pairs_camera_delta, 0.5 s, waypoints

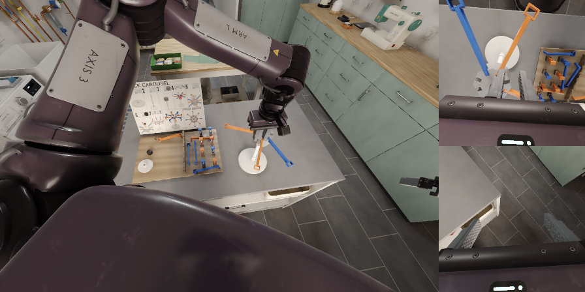R 570 116 382, 40 12 91, 86 29 -42, 110. L 152 -34 552, 0 54 84, -99 10 -6, 24. Base. Head 22 57. Camera 1609, 0 -54 -84

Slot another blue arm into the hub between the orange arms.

R: position x=+0 y=+0 z=+1 | L: position x=-120 y=+43 z=+68 rotation rx=-0.3 ry=+26.7 rz=+41.8 | base forward=+0 left=-1 turn_left=+0.0 | head pan=+0.2 tilt=+0.0
